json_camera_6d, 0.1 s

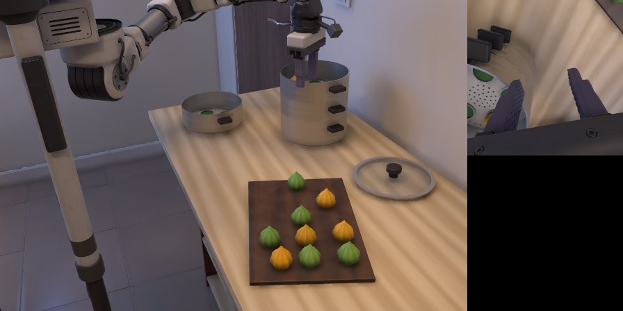R 182 -193 1203, 7 87 49, -59 43 -69, 52. Base. Camera 644, -6 -87 -48
{"arm": {"position": [0.182, -0.193, 1.203], "rotation": [0.807, 0.240, -0.539, -0.586, 0.428, -0.688], "gripper": 0.052}, "base": [0.000, 0.000, 0.000]}

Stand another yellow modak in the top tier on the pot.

{"arm": {"position": [0.187, -0.148, 1.166], "rotation": [0.776, 0.258, -0.576, -0.628, 0.407, -0.664], "gripper": 0.052}, "base": [0.000, 0.000, 0.000]}
